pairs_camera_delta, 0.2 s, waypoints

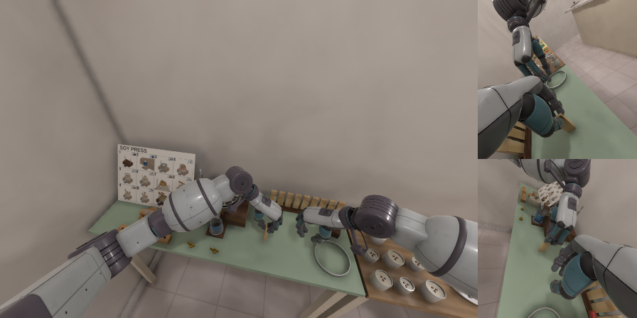R 259 280 632, 0 78 62, -72 -43 55, 19, tips 21 38 153, 34 78 155, 9 78 154. L 113 272 690, 3 79 62, -97 -12 20, 3, tips 22 -46 152, 34 -69 154, 8 -68 154. Base. Head 6 38. Camera 743, 0 -79 -62

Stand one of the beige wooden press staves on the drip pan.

R: position x=+0 y=+0 z=+0 rotation rx=+0.1 ry=-0.2 rz=-0.1 grip=+1 thumb thumb_x=+0 thumb_y=-1 thumb_z=+0 index index_x=+0 index_y=+0 index_z=+0 middle middle_x=+0 middle_y=+0 middle_z=+0 | L: position x=+0 y=-26 z=-20 grip=-3 thumb thumb_x=+2 thumb_y=-19 thumb_z=-7 index index_x=-2 index_y=+9 index_z=-3 middle middle_x=+0 middle_y=+9 middle_z=-4 | base forward=+0 left=+0 turn_left=+0.0 | head pan=-0.5 tilt=+0.1
